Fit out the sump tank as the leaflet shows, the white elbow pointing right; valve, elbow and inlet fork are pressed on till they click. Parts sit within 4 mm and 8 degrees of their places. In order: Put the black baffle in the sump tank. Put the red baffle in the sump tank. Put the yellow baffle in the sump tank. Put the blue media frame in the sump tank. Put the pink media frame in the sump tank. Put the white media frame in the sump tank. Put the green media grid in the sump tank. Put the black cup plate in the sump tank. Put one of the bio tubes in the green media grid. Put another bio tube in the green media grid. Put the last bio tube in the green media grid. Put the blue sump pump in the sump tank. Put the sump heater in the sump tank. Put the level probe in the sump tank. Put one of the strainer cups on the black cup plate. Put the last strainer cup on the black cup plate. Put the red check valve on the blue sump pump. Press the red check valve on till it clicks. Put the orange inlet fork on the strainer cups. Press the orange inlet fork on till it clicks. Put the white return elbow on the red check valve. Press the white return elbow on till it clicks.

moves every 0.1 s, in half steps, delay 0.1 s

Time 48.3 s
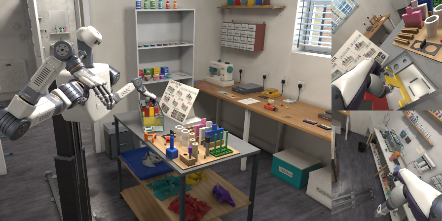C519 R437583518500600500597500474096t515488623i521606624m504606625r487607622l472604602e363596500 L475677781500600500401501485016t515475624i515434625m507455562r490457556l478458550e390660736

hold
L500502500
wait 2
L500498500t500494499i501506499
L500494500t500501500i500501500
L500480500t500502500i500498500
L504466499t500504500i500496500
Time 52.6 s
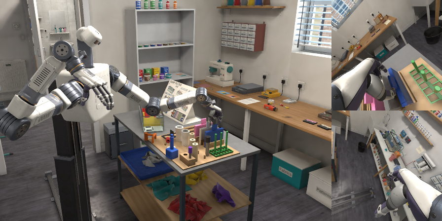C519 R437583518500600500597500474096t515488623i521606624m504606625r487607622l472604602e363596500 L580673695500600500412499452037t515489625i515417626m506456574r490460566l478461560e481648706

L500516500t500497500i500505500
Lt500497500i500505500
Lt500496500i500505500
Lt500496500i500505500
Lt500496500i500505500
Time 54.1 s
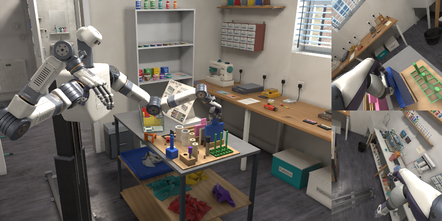C519 R437583518500600500597500474096t515488623i521606624m504606625r487607622l472604602e363596500 L580664695500600500412500452022t515480625i515430625m506456569r490460561l480461555e483647706

L496398508
L486402517m500500497r500499497l500499498
L475410527500502500500
L461428544m500500497l500499498
L450448560500504500500e486498555
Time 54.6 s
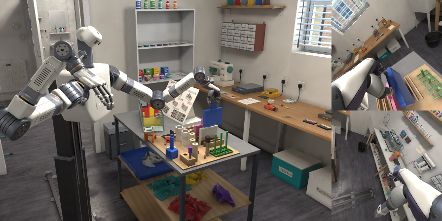C519 R437583518500600500597500474096t515488623i521606624m504606625r487607622l472604602e363596500 L576639699500600500412500453022t515480625i515430625m506456565r491460558l479460552e489638708

L440468574500506500500m500499498r499499499l500499499
L434484582500506500500
L431494585500506500500
L430498583500506500500t500487498r500498499l500499500
L428500584501506502500
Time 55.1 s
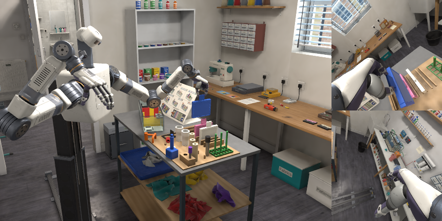C519 R437583518500600500597500474096t515488623i521606624m504606625r487607622l472604602e364596500 L558632720501600500410501457023t515480625i515430625m506455563r490459557l478459551e480641724

L428500584501506502500
L428498584500506500500
L431498585500506500500
L430500583501506502500
L430500583501506502500
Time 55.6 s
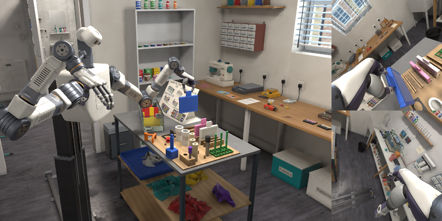C519 R437583518500600500597500474096t515488623i521606624m504606625r487607622l472604602e363596500 L539632744501600500407501463022t515480625i515430625m506455563r490457556l478458551e464646739

L430500583500506500500e428500550
L430498583500506500500e411486564
L429498586500506500500e410482560
L429498586500506500500e420486544
L428498584500506500500e431492528
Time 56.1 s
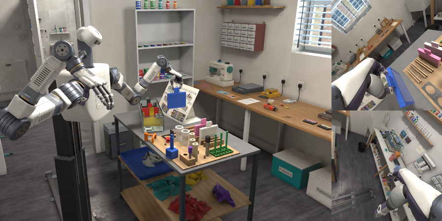C519 R437583518500600500597500474096t515488623i521606624m504606625r487607622l472604602e363596500 L519632767502600500405501468022t515480625i515430625m506455563r490457556l478458551e443645753

L430498583502506499500e448498514
L429500586503506501500e447494517
L428500584501506502500e452492515
L430498583500506500500e464492512
L429500586500506500500e457484516
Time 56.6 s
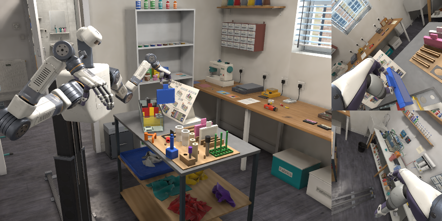C519 R437583518500600500597500474096t515488623i521606624m504606625r487607622l472604602e363596500 L499632790502600500403502474022t515480625i515430625m506455563r490457556l478458551e428643759

L429500586500506500500e459480517
L430498583502506499500e473480513
L431500581502506499500
L431504581501506502500
L436512575501504502500
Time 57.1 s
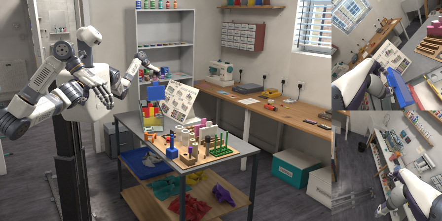C519 R437583518500600500597500474096t515488623i521606624m504606625r487607622l472604602e363596500 L480632813503600500402503480022t515480625i515430625m506455563r490457556l478458551e419639762

L444520568502504499500
L456530554502504499500
L468540538
L480542523501502502500
L489536512
